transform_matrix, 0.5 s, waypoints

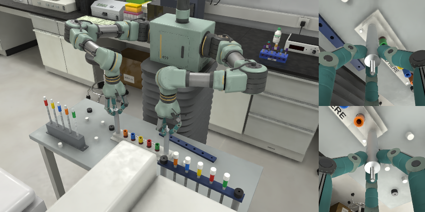R 466 -81 152, 0 0 -100, 38 -93 0, 15, tips 0 -15 146, 15 7 146, -13 7 146. L 467 174 152, 0 0 -100, 99 -15 0, 15, tips 0 17 146, 13 -8 146, -12 -8 146. Base. Camera 1182 557 831, -71 -42 -57, -51 86 1
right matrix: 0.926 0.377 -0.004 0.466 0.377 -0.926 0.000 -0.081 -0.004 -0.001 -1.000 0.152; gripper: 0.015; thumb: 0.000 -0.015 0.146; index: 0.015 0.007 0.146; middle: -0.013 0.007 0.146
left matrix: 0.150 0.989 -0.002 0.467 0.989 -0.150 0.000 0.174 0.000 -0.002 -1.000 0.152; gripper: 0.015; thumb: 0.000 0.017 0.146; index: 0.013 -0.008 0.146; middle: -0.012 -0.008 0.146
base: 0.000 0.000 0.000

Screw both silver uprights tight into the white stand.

right matrix: 0.656 -0.755 -0.004 0.466 -0.755 -0.656 0.002 -0.081 -0.004 0.001 -1.000 0.153; gripper: 0.001; thumb: 0.000 0.004 0.135; index: -0.012 -0.006 0.128; middle: 0.013 -0.007 0.128
left matrix: 0.985 0.171 -0.002 0.467 0.171 -0.985 0.000 0.175 -0.002 0.000 -1.000 0.153; gripper: 0.001; thumb: 0.000 -0.002 0.136; index: -0.011 0.007 0.129; middle: 0.013 0.007 0.128
